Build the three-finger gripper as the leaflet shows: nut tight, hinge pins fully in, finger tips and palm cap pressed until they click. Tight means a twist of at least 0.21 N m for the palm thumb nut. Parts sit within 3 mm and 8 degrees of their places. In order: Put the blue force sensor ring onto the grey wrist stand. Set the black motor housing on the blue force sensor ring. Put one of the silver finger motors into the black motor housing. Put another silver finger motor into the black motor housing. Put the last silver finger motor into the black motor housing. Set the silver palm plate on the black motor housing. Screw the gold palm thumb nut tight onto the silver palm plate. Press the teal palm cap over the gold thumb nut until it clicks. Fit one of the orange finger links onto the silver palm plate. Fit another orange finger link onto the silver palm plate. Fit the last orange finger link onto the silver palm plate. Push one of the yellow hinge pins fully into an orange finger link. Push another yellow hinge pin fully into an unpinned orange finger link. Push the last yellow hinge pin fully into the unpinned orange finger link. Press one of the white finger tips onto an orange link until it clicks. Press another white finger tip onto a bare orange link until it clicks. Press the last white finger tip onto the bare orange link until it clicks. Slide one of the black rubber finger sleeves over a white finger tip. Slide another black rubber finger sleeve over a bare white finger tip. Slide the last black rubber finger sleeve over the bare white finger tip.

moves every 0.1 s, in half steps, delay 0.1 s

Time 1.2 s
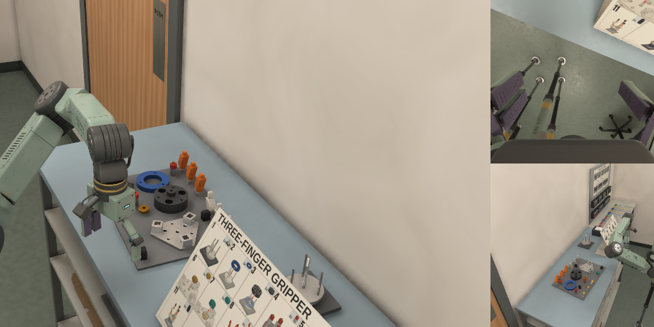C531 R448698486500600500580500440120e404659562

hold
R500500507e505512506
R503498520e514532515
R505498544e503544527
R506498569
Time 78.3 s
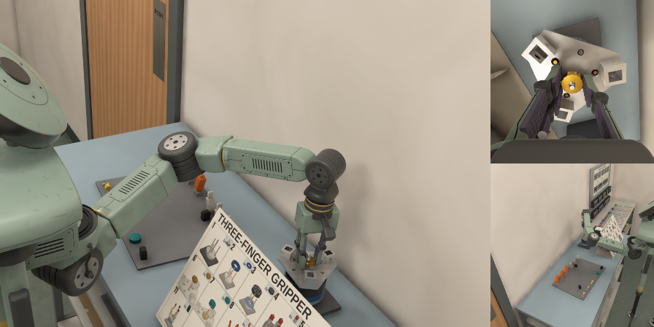C531 R556719512500600500600500503028e477681550

R501498502500616500500
R501498502500614500500
R501498502500616500500e500500500
R501498502500616500500e497486497
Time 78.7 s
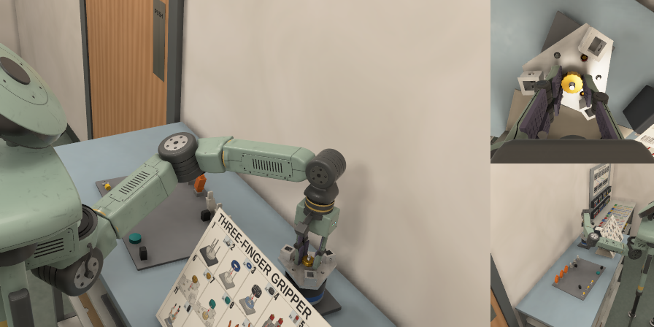C531 R556719512500600500570500429028e477681550

R501496502500616500500
R501496502500614500500
R501496502500608500500
R501496502501572498500
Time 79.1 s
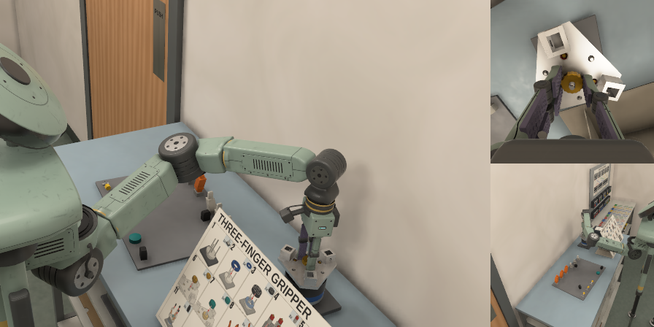C531 R556719512499600500495500400028e478682550

hold
hold
hold
R501496502500500500510
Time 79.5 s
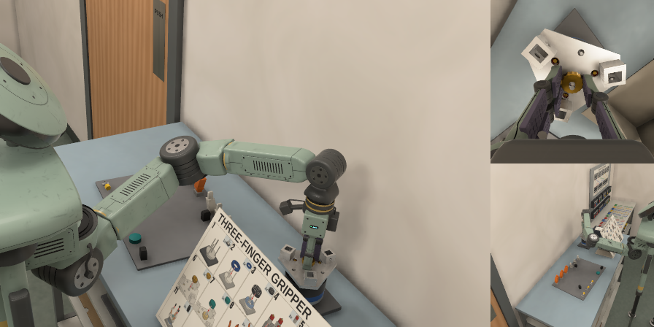C531 R556719512500600500474500403028e478683550

R501496502500500500508
hold
R500498500
R500500500500476500500
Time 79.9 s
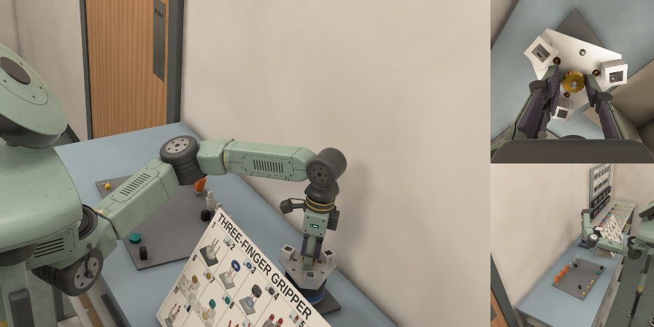C531 R556718513500600500475500403036e478682550

R500500500500432500500
R500500500500400500500
R500500500500386500500
R500500500500384500500
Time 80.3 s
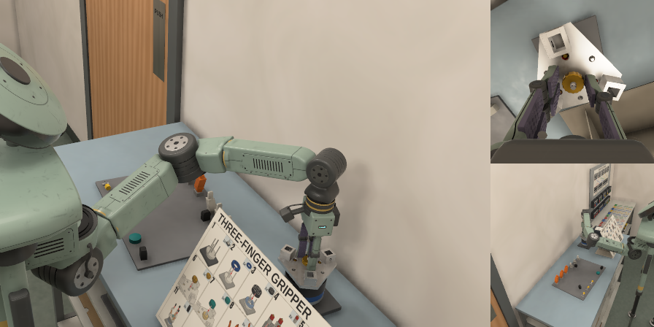C531 R556719512500600500536500407036e477679550

R500500500500386500500
R500500500500386500500
R500500500500384500500
R500500500500386500500
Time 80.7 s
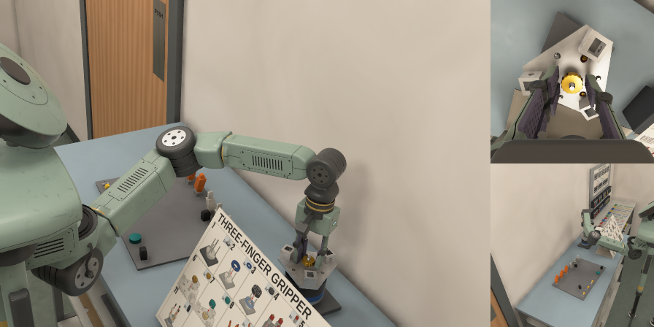C531 R556719512500600500593500463036e475675549

R500498500500386500500
R498498499500386500500
R500500500500386500500e496492499
R500500500500386500500
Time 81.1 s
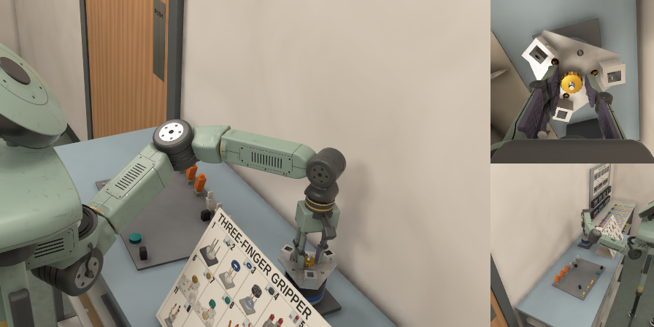C531 R556718512500600500590500544036e474671548

R500500500500386500500e500500500
R500498500500384500500e502504501
R500502500500386500500
R500500500500388500500e500500500
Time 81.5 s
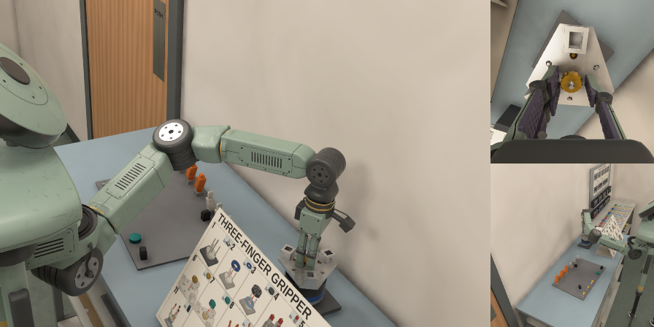C531 R556719512500600500528500596036e474670548

R500498500500388500500e500500500
R500500500500388500500e499494498
R500500500500386500500e502502501
R500500500500386500500
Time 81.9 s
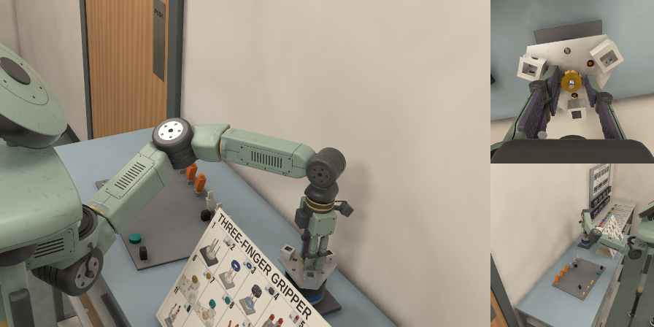C531 R556718512500600500449500586036e474670548

R500502500500384500500e504506501
R500500500500384500500e502504501
R500500500500388500500
R500500500500388500500e502502501
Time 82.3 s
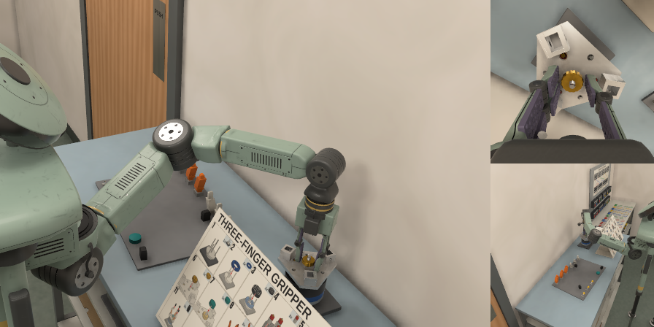C531 R556719512500600500402500521036e473670548

R500500500500384500500
R500502500500386500500
R500498500500386500500
R498498499500410500500e496482493
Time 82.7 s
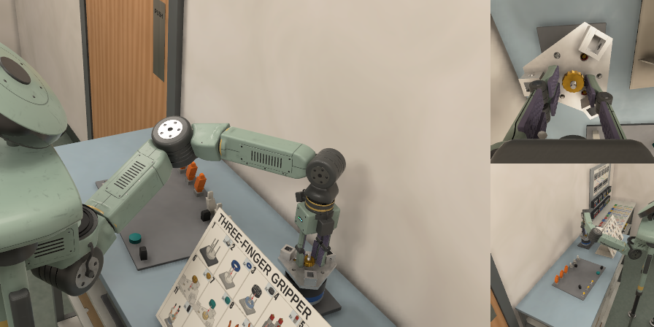C531 R556719512500600500419500442036e473667547

R500500500500454500500
hold
R500500500
R500500500500500500481
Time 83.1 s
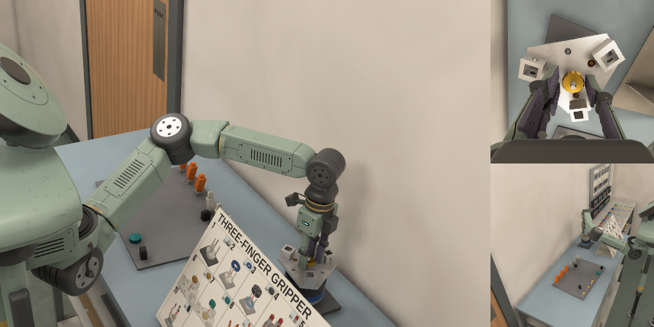C531 R556719512500600500432500426036e472666547

hold
R500500500
hold
hold
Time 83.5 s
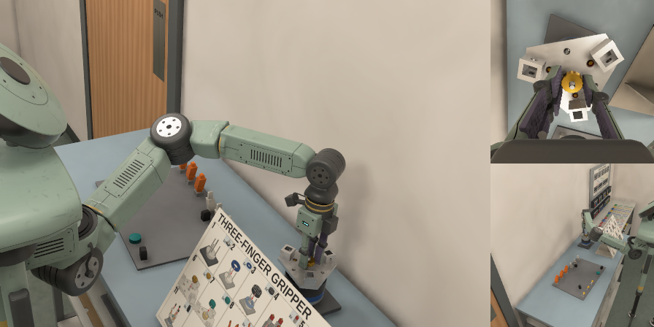C531 R556719512500600500433500426029e472666547

hold
R501498502500526500500
R501498502500570500500
R501498502500602500500
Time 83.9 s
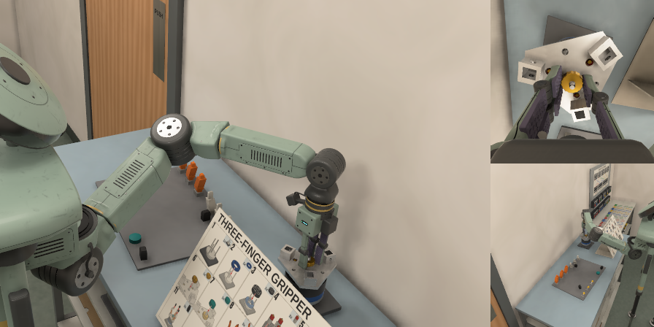C531 R556719512500600500418500443028e473668547

R501498502500612500500
R501498502500616500500
R501498502500614500500
R501498502500614500500
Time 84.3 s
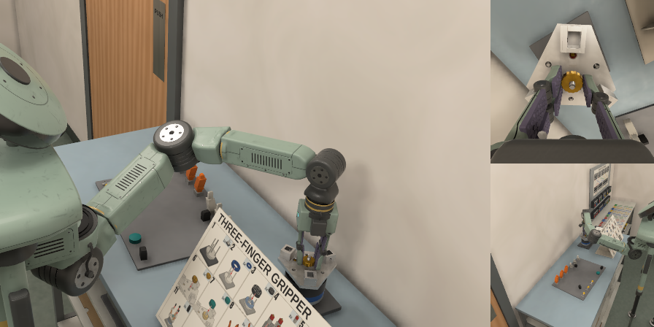C531 R556719512500600500402500522028e475673549

R501498502500614500500
R501498502500618500500
R499498502500616500500
R499498502500616500500
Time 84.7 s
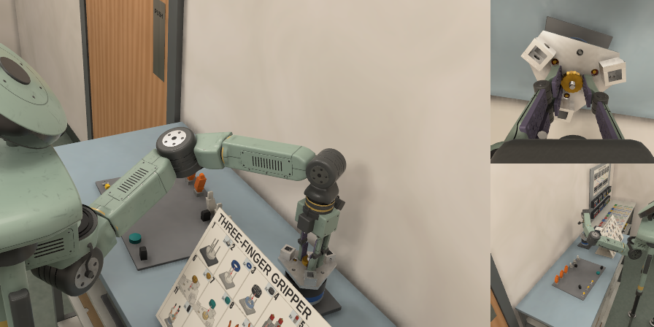C531 R556719512500600500449500586028e476678550

R499498502500616500500
R499498502500616500500e500500500
R499498502500614500500
R499498502500614500500
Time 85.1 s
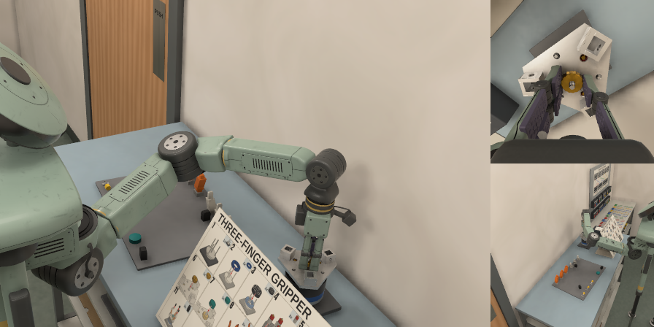C531 R556719512500600500530500595028e477680550

R499498502500612500500e500498500
R499498502500614500500e496490499
R499498502500612500500
R499498502500616500500
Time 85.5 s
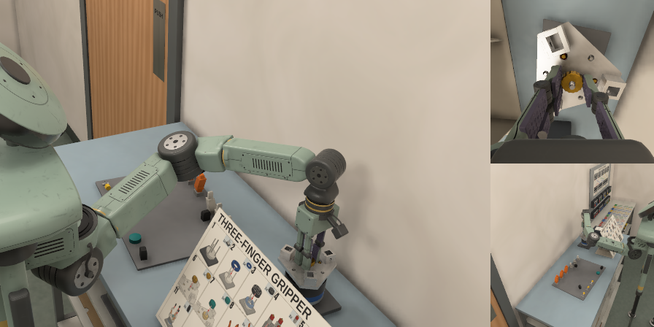C531 R556719512500600500590500543028e477680550

R501498502500614500500e498494499
R501498502500616500500
R501498502500616500500
R501498502500612500500e496494499
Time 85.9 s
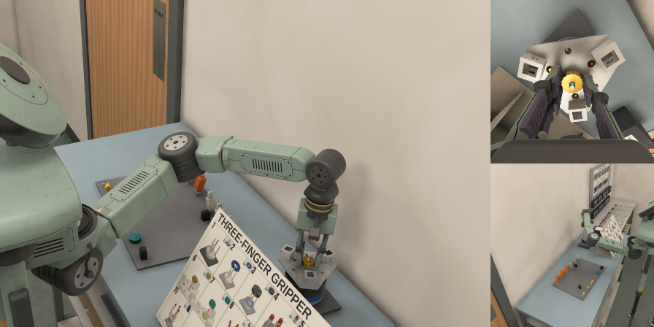C531 R556719512500600500592500461028e477681550

R501498502500612500500
R501498502501612498500e500500500
R501498502501612498500
R501498502500614500500e496490499
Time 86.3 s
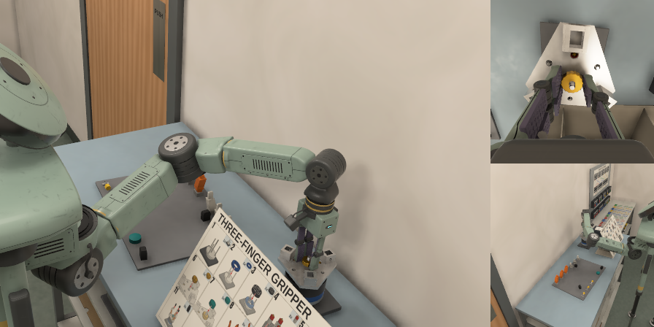C531 R556719512500600500535500406028e477681550

R501496502500614500500
R501496502501590498500
R501496502501546498500
hold
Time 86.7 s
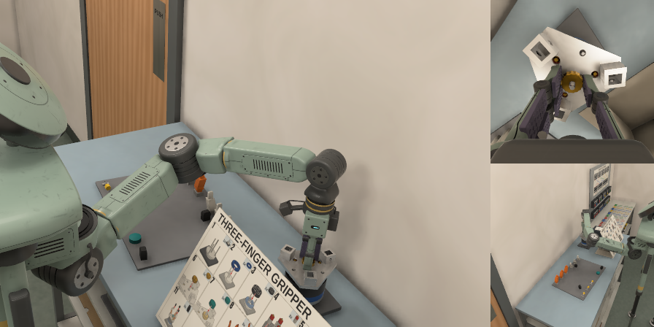C531 R556719512500600500474500403028e477681550

hold
R501496502500498500510
R501496502500498500508
hold
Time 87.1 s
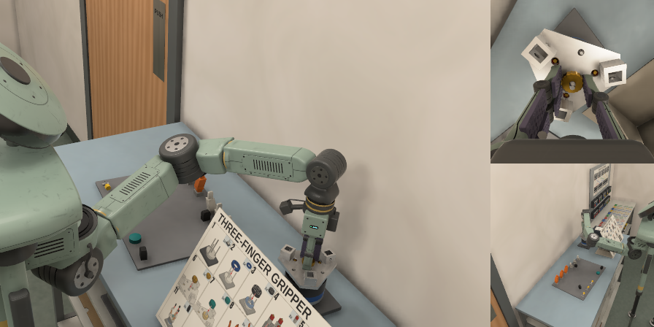C531 R556719513499600500474500403033e477681550

hold
R501500498501492498500
R500502500500454500500
R499500502500412500500
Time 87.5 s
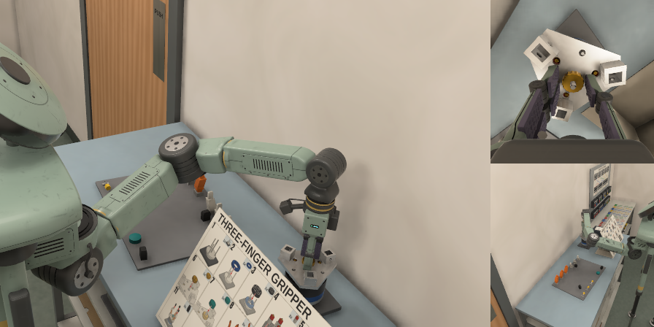C531 R556719512500600500487500401036e477680550

R500498500500392500500
R500500500500386500500
R500500500500386500500e489472495
R500500500500386500500
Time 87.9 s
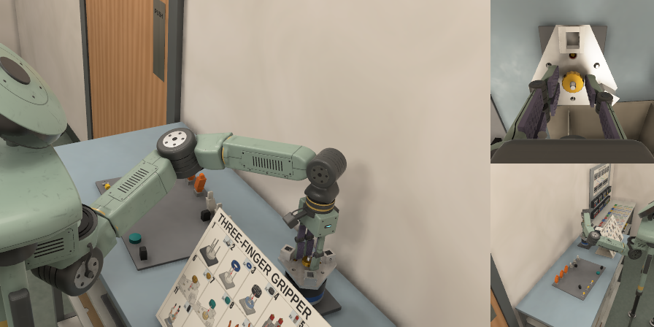C531 R556719512500600500563500422036e475676549

R500500500500388500500
R500500500500388500500
R500500500501386498500
R500500500501386498500e496494501
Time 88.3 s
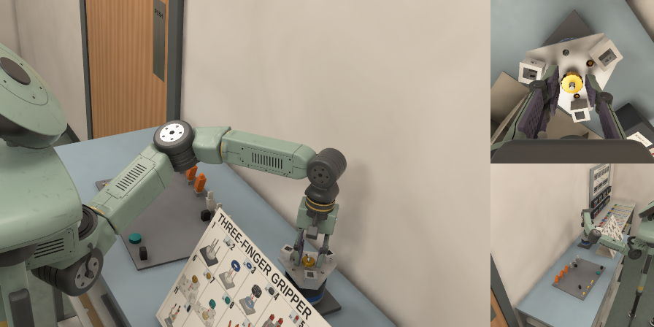C531 R556719512500600500600500494036e474670548

R500500500500386500500
R500500500498386499500e503508503
R500500500500388500500
R500500500500386500500e498498499
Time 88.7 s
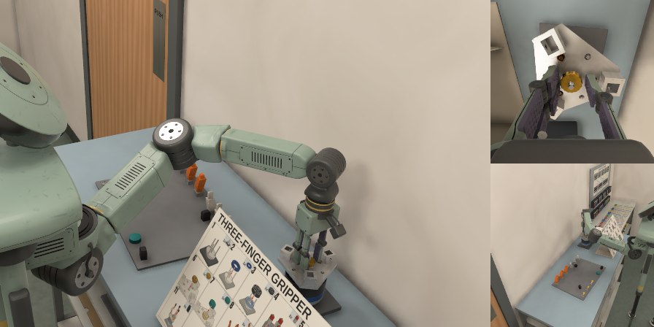C531 R556719513500600500572500569036e474670548

R500498500500386500500e502504501
R500500500500386500500
R500502500500386500500e500500500
R500500500500386500500e500500500
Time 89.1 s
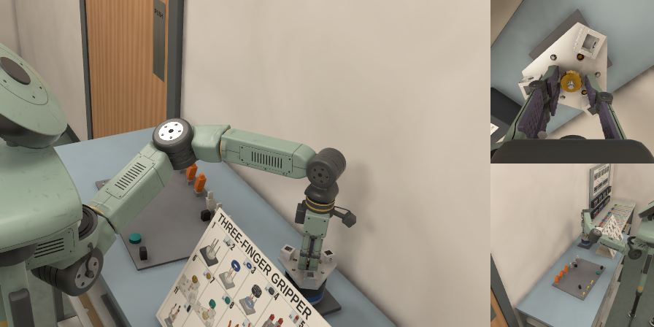C531 R556719512500600500499500600036e474670548

R500500500500384500500e500502500
R500500500500386500500e501506502
R500500500500388500500
R500500500500386500500e500500500
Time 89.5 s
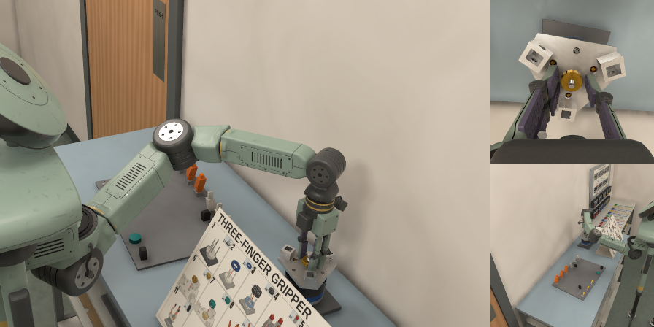C531 R556719512500600500425500567036e474670548

R500498500500384500500e502502501
R500500500500384500500e502502501
R500500500500388500500e502504501
R498500499500386500500
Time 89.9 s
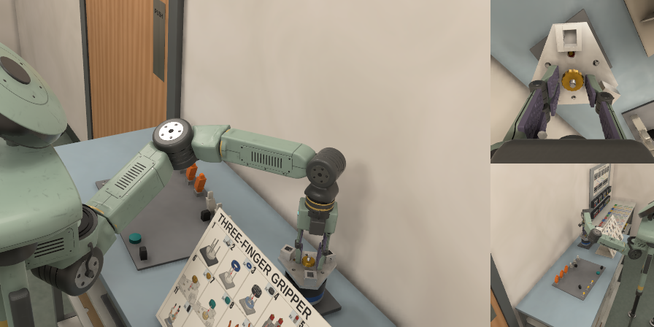C531 R556718513500600500401500489036e474671548

R500500500500386500500
R500500500500394500500e496478493
R501500498500434500500
R500500500500474500500
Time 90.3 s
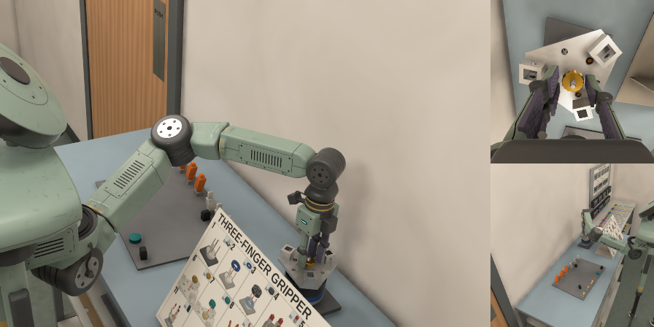C531 R556719512500600500431500428036e473667547

R500500500
R500500500500500500481
R500500500
hold
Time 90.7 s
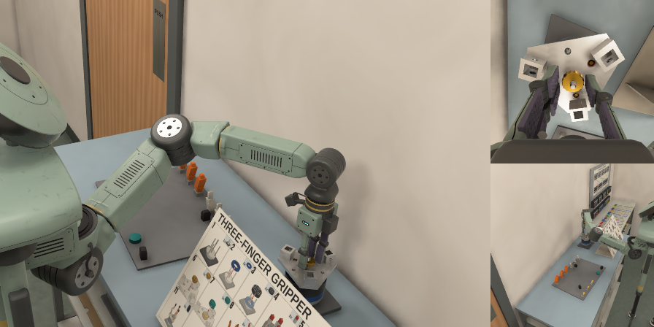C531 R556719512500600500433500426032e473667547

hold
hold
hold
R501500502500508500500
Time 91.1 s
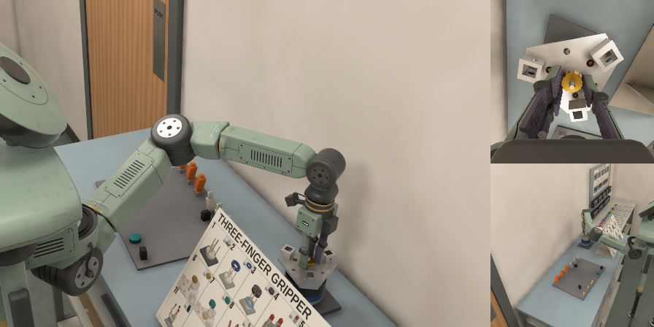C531 R556719512500600500432500426028e473667547

R501500502500546500500
R501500502500588500500
R501500502500610500500
R501500502500616500500
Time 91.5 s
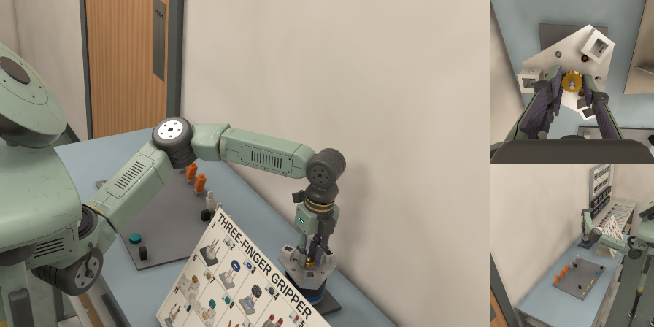C531 R556719512500600500405500470028e474670548

R501500502500614500500
R501500502500616500500
R501498502500616500500
R501498502500616500500
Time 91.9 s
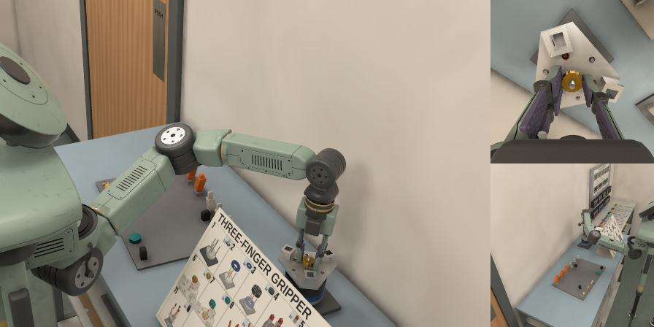C531 R556719512500600500413500550028e475675550

R501498502500616500500e509530505
R501498502500616500500
R499498502500614500500
R499498502500614500500e498494499
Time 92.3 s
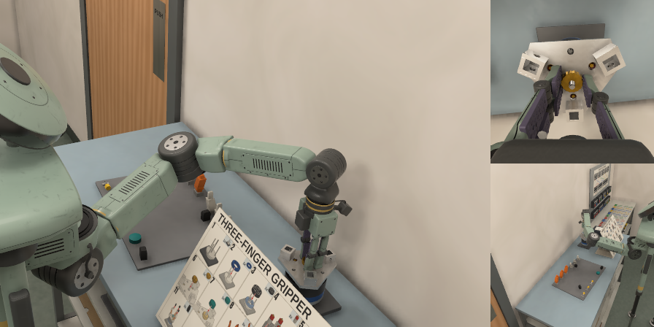C531 R556719512500600500477500597028e477681550

R499498502500616500500
R499498502500616500500
R499498502500616500500e500500500
R499498502500616500500e496490499
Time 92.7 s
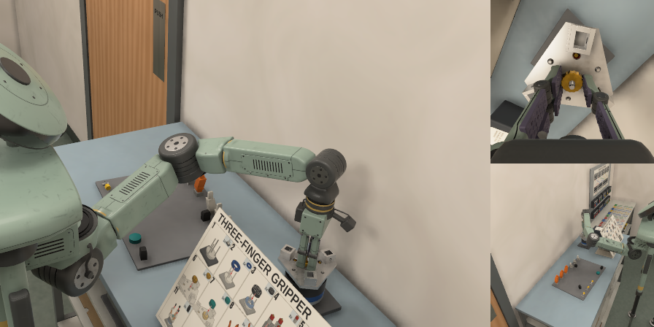C531 R556719512500600500557500582028e477681550

R499498502500614500500
R499498502500614500500e504508501
R499498502500616500500e498492499
R499498502500616500500
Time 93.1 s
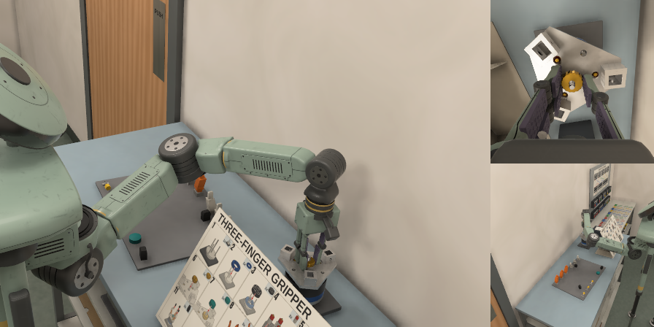C531 R556719512500600500599500512028e477680550

R499498502500612500500
R501498502500614500500e499494498
R501498502500614500500
R501498502501616498500
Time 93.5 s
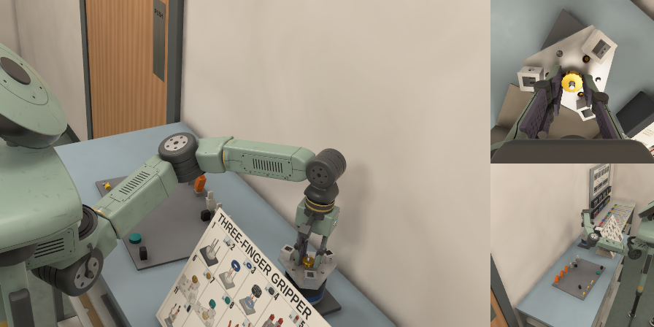C531 R556719512500600499577500436028e477680550

R501498502501614498500e502502501
R501498502501614498500e494482498
R501498502501616498500
R501498502501608498500
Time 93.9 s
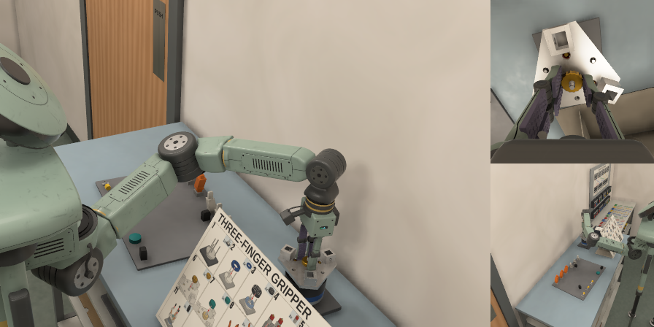C531 R556719512500600500503500400028e477680550

R501498502500566500500
hold
R501498502501504498500
hold
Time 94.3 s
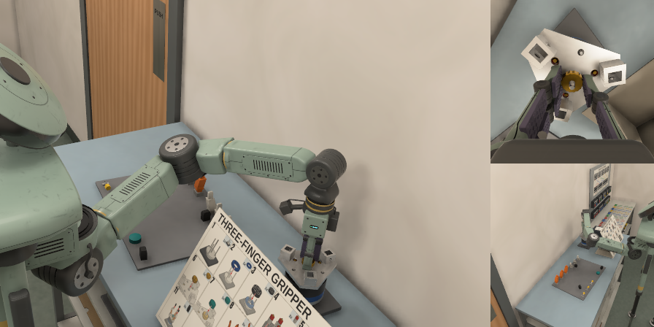C531 R556719512500600500474500404028e477681550

hold
R501498502500498500510
R501498502500498500508
hold
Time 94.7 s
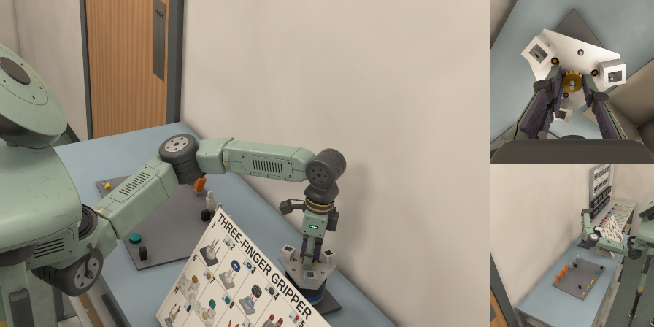C531 R556719512500600500474499403033e477681550

hold
R500500500500492500500
R500500500500454500500
R500500500500412500500
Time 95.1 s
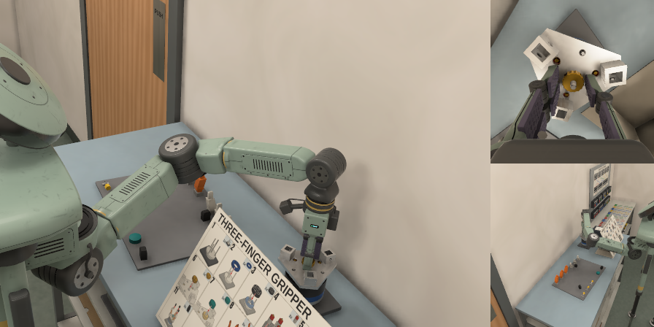C531 R556719512500600500486500401036e477681550

R500498500500390500500
R500500500500386500500
R500500500500384500500
R500500500500386500500
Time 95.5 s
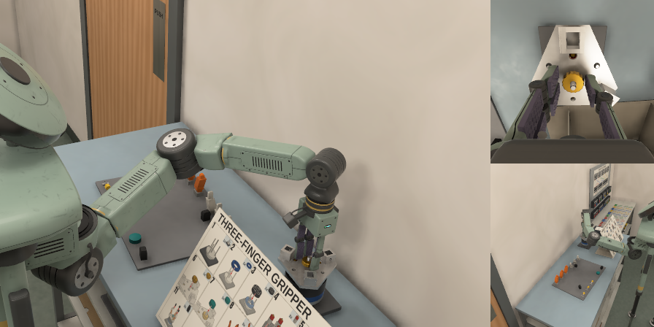C531 R556719512500600500563500422036e476676550

R500500500500386500500
R500500500500386500500
R500500500500388500500
R500498500500388500500e497488497
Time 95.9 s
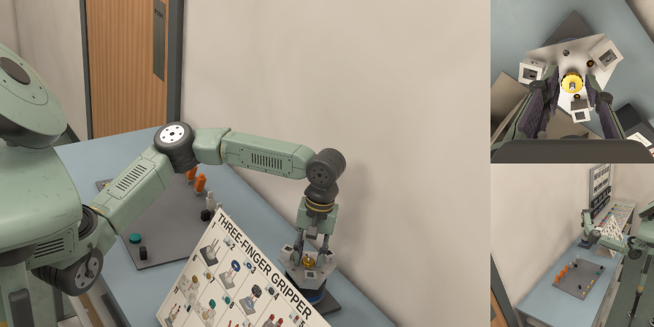C531 R556719512500600500600500493036e474671548

R500498500500386500500
R500500500500386500500e499494498
R500500500500386500500e501508502
R500500500500388500500
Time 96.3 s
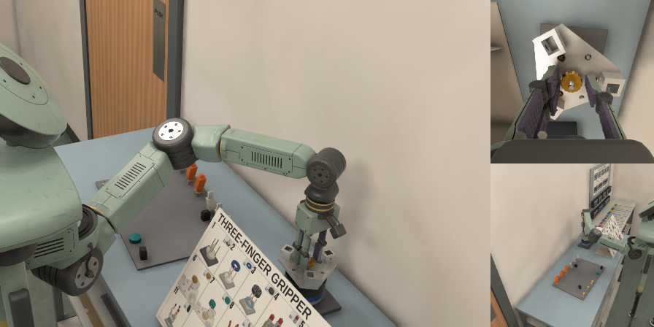C531 R556718513500600500572500570036e474671548

R500500500500388500500e500498500
R500500500500384500500e500500500
R500502500500384500500e500500500
R500500500500388500500e502504501
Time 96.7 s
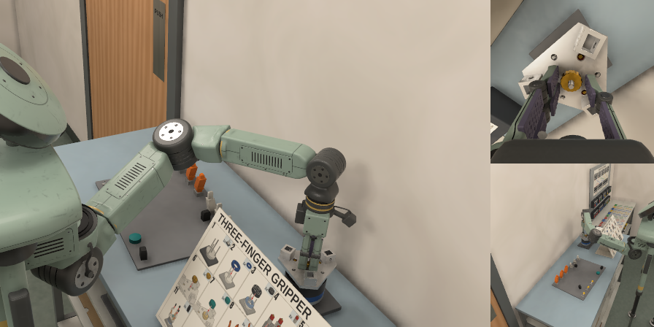C531 R556719513500600500498500600036e474670548

R500498500500386500500
R500500500500388500500e500500500
R500500500500388500500e502504501
R500502500500386500500
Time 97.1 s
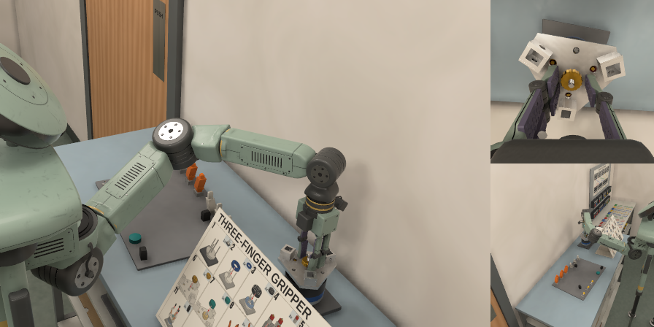C531 R556719512500600500425500566036e474671548

R500500500500386500500e502502501
R500498500500384500500
R500500500500386500500e504506501
R500500500500386500500e504506501
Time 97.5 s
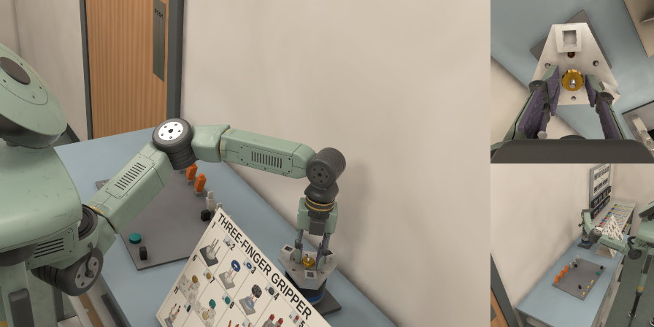C531 R556718513500600500401500488036e474670548

R501502498500388500500
R500500500500392500500
R498498499500432500500
R498498499500474500500
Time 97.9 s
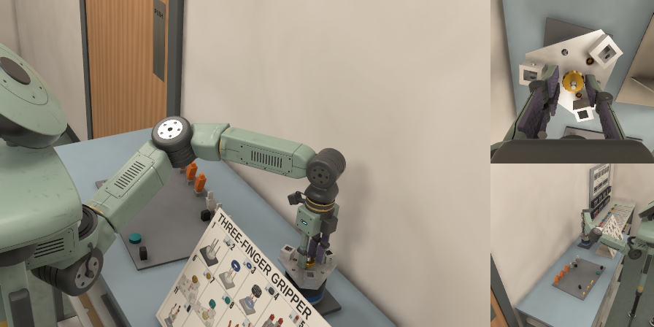C531 R556718512500600500431500428036e473668547

hold
R502502501500500500481
hold
R500500500
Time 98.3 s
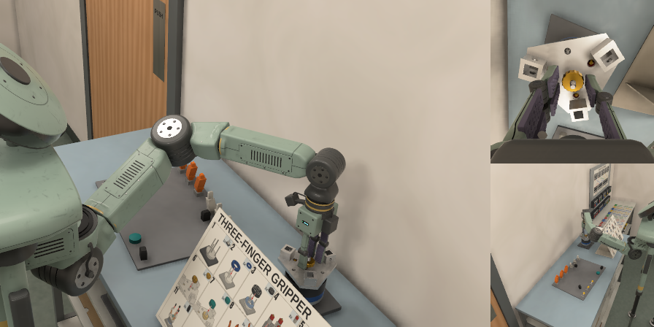C531 R556719512500600500432500426033e473668547

hold
hold
hold
R501500502500508500500
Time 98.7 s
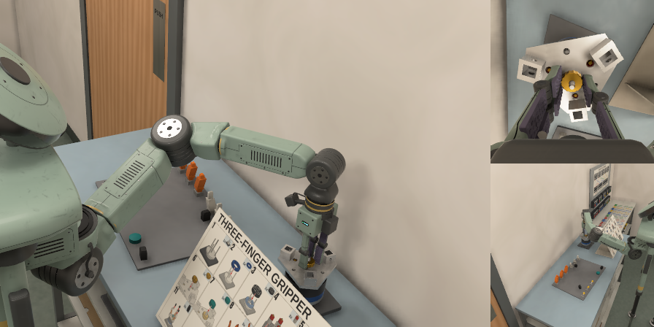C531 R556719512500600500432500426028e473668547

R501500502500546500500
R501500502500588500500
R501498502500608500500
R501498502500614500500e510532509
